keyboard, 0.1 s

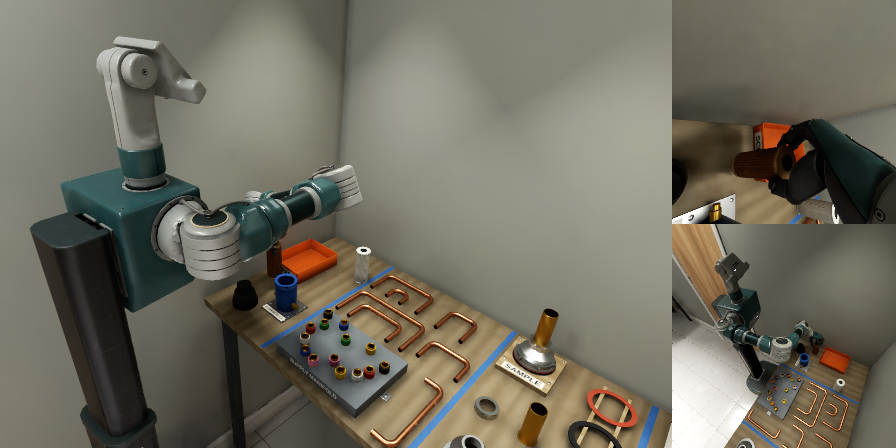R -166 714 1171, 31 95 1, -11 2 99, 42, tips 15 19 124, 25 76 125, 6 75 125, -10 43 56, -22 41 51. Base. Camera 1711, 2 47 88, 100 -5 0

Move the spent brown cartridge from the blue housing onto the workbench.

> a1 f5 w1 x15
